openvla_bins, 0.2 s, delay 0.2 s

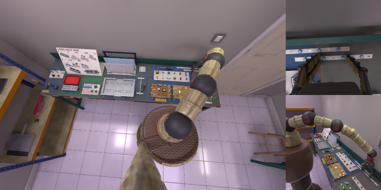R 611 -282 1229, 1 30 95, 100 8 -3, 91. Base. Camera 1051, 0 -36 -93

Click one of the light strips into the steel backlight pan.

128 127 125 128 128 128 156 128 128 128
